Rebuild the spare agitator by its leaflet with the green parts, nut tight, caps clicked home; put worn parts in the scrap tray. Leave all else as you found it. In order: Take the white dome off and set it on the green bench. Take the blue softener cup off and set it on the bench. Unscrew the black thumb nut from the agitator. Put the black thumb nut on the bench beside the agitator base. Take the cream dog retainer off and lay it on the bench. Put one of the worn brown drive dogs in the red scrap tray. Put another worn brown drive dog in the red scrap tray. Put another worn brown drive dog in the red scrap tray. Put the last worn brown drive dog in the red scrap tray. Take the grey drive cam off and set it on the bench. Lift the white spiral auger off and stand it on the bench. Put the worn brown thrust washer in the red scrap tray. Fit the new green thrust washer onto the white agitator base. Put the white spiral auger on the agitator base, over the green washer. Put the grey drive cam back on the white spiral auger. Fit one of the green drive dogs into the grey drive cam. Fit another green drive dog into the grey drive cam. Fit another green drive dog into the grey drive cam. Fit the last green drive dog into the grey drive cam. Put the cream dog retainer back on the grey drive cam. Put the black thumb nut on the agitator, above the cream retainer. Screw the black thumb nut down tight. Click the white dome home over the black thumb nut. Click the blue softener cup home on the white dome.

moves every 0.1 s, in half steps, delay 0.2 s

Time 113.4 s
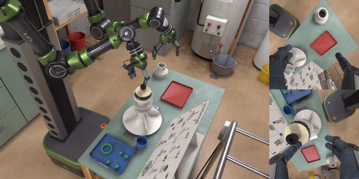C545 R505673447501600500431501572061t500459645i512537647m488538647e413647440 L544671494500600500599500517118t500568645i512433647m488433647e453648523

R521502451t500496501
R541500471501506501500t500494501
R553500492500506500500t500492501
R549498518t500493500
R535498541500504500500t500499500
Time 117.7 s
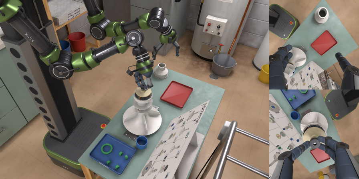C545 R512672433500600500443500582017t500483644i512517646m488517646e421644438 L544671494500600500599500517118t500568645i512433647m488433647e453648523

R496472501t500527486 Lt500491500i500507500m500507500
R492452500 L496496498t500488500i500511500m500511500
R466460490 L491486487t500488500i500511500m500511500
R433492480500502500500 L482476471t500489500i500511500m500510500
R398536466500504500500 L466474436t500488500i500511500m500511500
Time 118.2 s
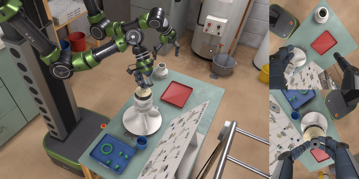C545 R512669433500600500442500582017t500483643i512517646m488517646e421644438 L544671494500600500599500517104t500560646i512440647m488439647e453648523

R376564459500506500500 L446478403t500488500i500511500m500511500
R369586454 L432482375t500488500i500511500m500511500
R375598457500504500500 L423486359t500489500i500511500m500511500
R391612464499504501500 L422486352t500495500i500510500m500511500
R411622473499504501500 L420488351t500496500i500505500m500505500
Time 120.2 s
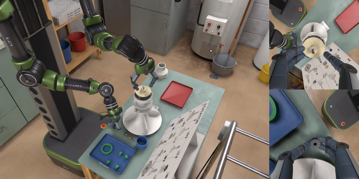C545 R475738421500600500450500587017t500483643i512517646m488517646e385652433 L513672434500600500599500517051t500534645i512467647m488466647e450642500

hold
R501498501 L500498503
hold
Rt500526487i500475489m500475489
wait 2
Rt500514494i500487495m500487495 L497504503t500495500i500505500m500505500
Rt500501500i500500501m500500501 L497512503
Rt500499500i500501500m500501500 L497520503t500495500i500505500m500505500
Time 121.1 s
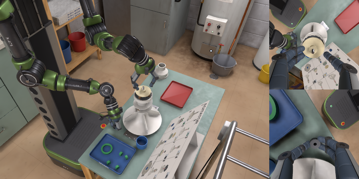C545 R476738421500600500450500587017t500483643i512517646m488517646e386652433 L513671434500600500599500517051t500534645i512467647m488466647e451642500

Rt500498500i500503500m500503500 L497522503500498500500t500495500i500505500m500505500
Rt500497499i500503499m500503499 L499522501t500495500i500505500m500505500
R499496501t500492500i500508500m500509500 L500520503t500495500i500505500m500505500
R499476501t500482501i500517500m500517500 L499514501t500495500i500505500m500505500
R497456497500502500500t500481502i500518501m500518501 Lt500495500i500505500m500505500
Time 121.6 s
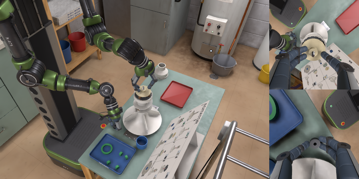C545 R475738421500600500450500587025t500479643i512521646m488521646e386652433 L513675434500600500598500518035t500526645i512475647m488474647e450643500

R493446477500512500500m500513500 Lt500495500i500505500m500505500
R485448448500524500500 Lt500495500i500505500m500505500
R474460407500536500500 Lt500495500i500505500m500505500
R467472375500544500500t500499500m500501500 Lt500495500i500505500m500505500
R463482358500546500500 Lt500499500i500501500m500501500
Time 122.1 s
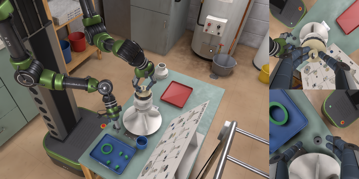C545 R474730416500600500457500590063t500459645i512540647m488540646e383652433 L513677434500600500598500518021t500519645i512482647m488481647e450643501

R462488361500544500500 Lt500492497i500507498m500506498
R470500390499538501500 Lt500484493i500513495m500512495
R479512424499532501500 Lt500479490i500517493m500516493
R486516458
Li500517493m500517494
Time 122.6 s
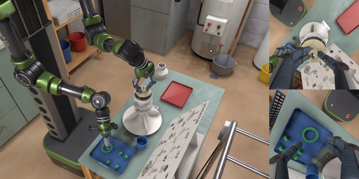C545 R468727391500600502485499599064t500459645i512540647m488540646e384652433 L513677434500600500598500518016t500516645i512483647m488483646e450643501

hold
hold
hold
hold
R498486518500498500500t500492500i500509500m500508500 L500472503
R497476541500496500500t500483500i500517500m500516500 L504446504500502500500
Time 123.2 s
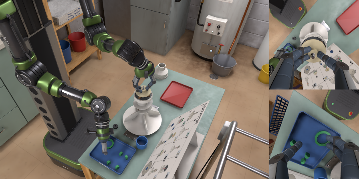C545 R467729387500600501491499600064t500459645i512540647m488540646e386652432 L513677434500600500598500518015t500516644i512484646m488483646e450643501

R495478580499492499500t500484500i500516500m500516500 L525428515500506500500
R492488610497490500500 L552434531500512500500
R491506609499488501500 L595456551499516499500
R493518587500490500500 L631484570500520497500t500491496i500512495m500517493
R498520554t500499500 L641514574500522500500t500495499i500507498m500508497
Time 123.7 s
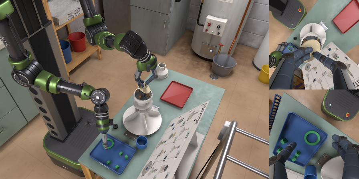C545 R466726399500600500487500599098t500442646i512557647m488557647e382652433 L517667436500600500599500514000t500502639i512493643m488490644e452642499

L631532570500524500500t500511507i500495504m500495504
L587528548t500508507i500497504m500497504
L543518526t500506505i500499503m500499503
L511506509t500499502i500502501m500503501
Lt500496500i500504500m500504500
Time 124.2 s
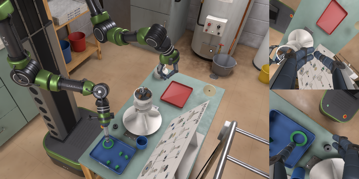C545 R466729408500600500483500599099t500441646i512557647m488558647e379652433 L541670448499600500600501500000t500509644i512492646m488492646e462640503

Lt500493497i500505498m500505498
Lt500486493i500511495m500511495
Lt500481489i500516492m500516492
L499498501t500487493i500511495m500511495
Lt500495498i500505498m500505498
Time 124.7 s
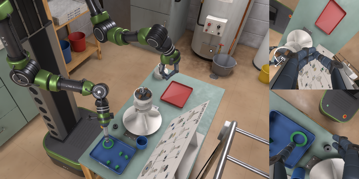C545 R465729408500600500483500599100t500441646i512557647m488558647e379652433 L542670449500600500600500499000t500503643i512497645m488497645e463640504

Lt500502501i500499500m500499500
Lt500502501i500499500m500499500
hold
hold
hold
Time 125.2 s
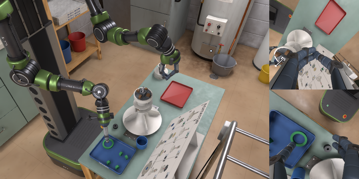C545 R465729408500600500483500599100t500441646i512557647m488558647e379652433 L542670449500600500600500499000t500504644i512496646m488496646e463640504

Li500501500
Lm500501500
hold
Lt500499500m500502500
hold
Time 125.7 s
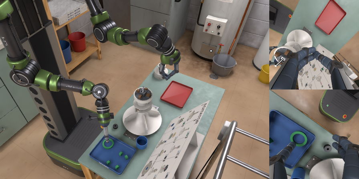C545 R465729408500600500483500599100t500441646i512557647m488558647e379652433 L542670449500600500600500499000t500504644i512496646m488496646e463640504

hold
Li500502500
hold
hold
hold
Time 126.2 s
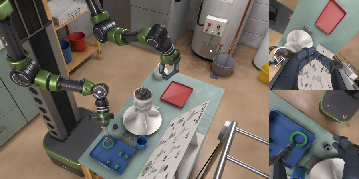C545 R465729408500600500483500599100t500441646i512557647m488558647e379652433 L542670449500600500600500499000t500504644i512496646m488496646e463640504

hold
hold
hold
hold
hold
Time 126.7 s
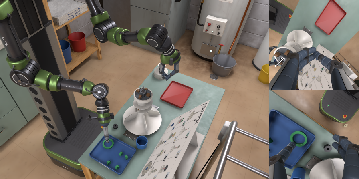C545 R465729408500600500483500599100t500441646i512557647m488558647e379652433 L542670449500600500600500499000t500504644i512496646m488496646e463640504

hold
hold
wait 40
B493500500
B479500500
B463500500
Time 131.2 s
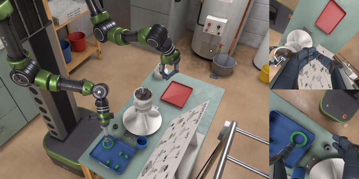C545 R465729408500600500483500599100t500441646i512557647m488558647e379652433 L542670449500600500600500499000t500504644i512496646m488496646e463640504

B453500500
B452500500
B459500500
B474500500
B491500502
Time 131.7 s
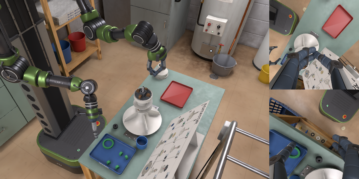C545 R448729416500600500483500599100t500441646i512557647m488558647e361652441 L524670457500600500600500499000t500504644i512496646m488496646e445640511

B501501507
B502503516
B501505526
B499506535
B498507544
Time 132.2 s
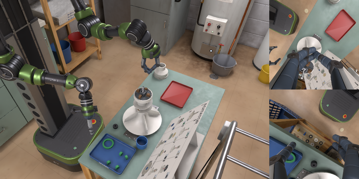C545 R444729419500600500482500598100t500441646i512557647m488558647e358652444 L520671461500600500600500501000t500504644i512496646m488496646e440640515

B498509552
B499510559
B499511566
B499511572
B499512576
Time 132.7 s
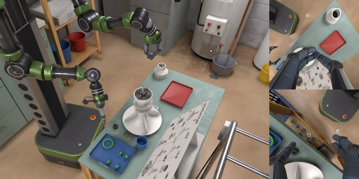C545 R458729439500600500465500594100t500441646i512557647m488558647e368652447 L525670493500600500598500518000t500504644i512496646m488496646e437640532

B498513579
B498514582
B498514584
B498514584
B498514583
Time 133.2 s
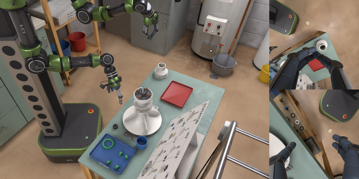C545 R473729474500600500440500580100t500441646i512557647m488558647e385652457 L523670545500600500589500545000t500504644i512496646m488496646e427640558

B499513580
B499513577
B499512573
B498511567
B499510560
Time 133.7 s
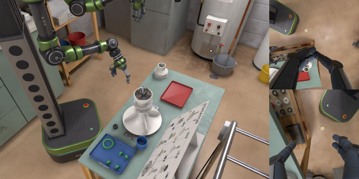C545 R479729511500600500421500561100t500441646i512557647m488558647e399652472 L507670593500600500574500567000t500504644i512496646m488496646e409640581

B499509553
B499507546
B499506537
B500505528
B500503518
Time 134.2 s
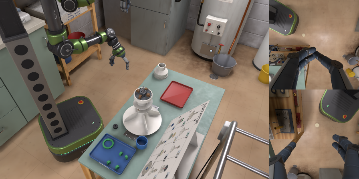C545 R474729543500600500408500540100t500441646i512557647m488558647e406652485 L482670630500600500555500583000t500504644i512496646m488496646e393640593

B500501509
hold
hold
hold
hold
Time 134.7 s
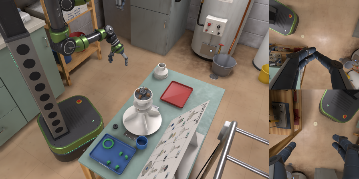C545 R472729551500600500406500534100t500441646i512557647m488558647e407652489 L475670638500600500550500586000t500504644i512496646m488496646e388640596

hold
hold
hold
hold
hold
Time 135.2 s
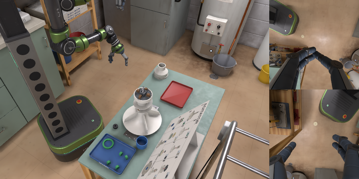C545 R472729551500600500406500535100t500441646i512557647m488558647e407652488 L475670638500600500550500586000t500504644i512496646m488496646e388640596

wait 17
R499504499 L497504500
R499512499e501514501 L497512500e501512501
R499524499e501526501 L497524500e501524501
R499534501e501538501 L499534499e503536500
R499542501e501546501 L499542499e503544500
R499552501e503552503 L499550499e501550501
R499560499e503556503 L499560499e500556500
